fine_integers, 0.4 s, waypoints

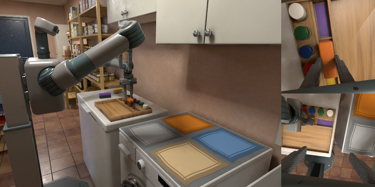R 513 -96 347, 0 0 -100, 0 -100 0, 128. L 613 67 80, 0 0 -100, -100 -1 0, 39. Base. Camera 11 -1176 505, 48 84 -27, 87 -50 0
51335,-9575,34734,31409,-4,-39,12800,61330,6663,7990,-22242,22109,15,3936,0,0,0

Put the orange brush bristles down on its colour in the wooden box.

51339,-9564,34733,31408,-3,-42,12800,61396,6871,6318,-22334,22202,17,3645,2,11,2
